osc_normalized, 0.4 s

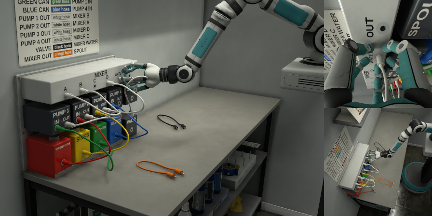R 760 370 302, 95 28 -13, -30 74 -60, 40, tips 0 -27 146, 26 -9 146, 17 22 147, -17 23 146, -26 -8 147. Base. Camera -110 1666 641, 45 -84 -29, -88 -48 3

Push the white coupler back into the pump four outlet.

[0.000, 0.000, 0.000, 0.000, 0.000, 0.000, 0.69, 0.000, 0.008, -0.004, 0.000, 0.000, 0.000, 0.000, 0.000, 0.000, 0.000, 0.000, 0.000, 0.000, 0.000, 0.000, 0.000, 0.000, 0.000]
